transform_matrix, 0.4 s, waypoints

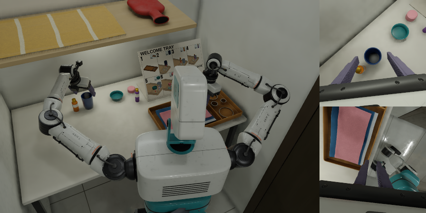R 372 -166 197, -7 13 -99, -88 -47 0, 25. L 641 409 117, 43 -13 -89, -28 -96 0, 92. Base. Camera -519 183 1085, 72 -12 -69, -14 -99 3
right matrix: 0.469 -0.880 -0.071 0.372 -0.871 -0.475 0.130 -0.166 -0.148 0.000 -0.989 0.197; gripper: 0.025
left matrix: 0.855 -0.285 0.434 0.641 -0.253 -0.959 -0.132 0.409 0.454 0.003 -0.891 0.117; gripper: 0.092
base: 0.000 0.000 0.000

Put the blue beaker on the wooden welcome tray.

right matrix: 0.469 -0.880 -0.071 0.372 -0.871 -0.474 0.130 -0.166 -0.148 0.001 -0.989 0.197
left matrix: 0.855 -0.284 0.434 0.664 -0.252 -0.959 -0.131 0.403 0.453 0.003 -0.891 0.056
